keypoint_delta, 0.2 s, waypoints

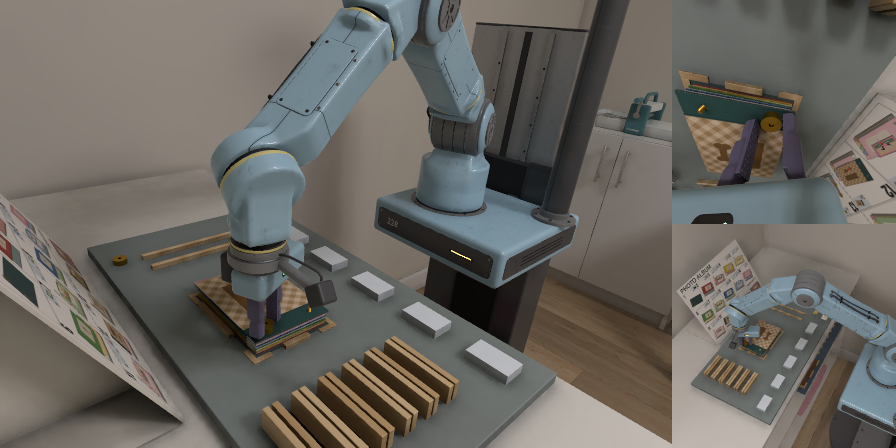R -71 354 467, 0 100 0, -40 0 -92, 28. Base. Camera 410, 3 41 91, 100 -6 0

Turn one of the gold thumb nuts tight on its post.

R507500498476500505523500497 B500500500
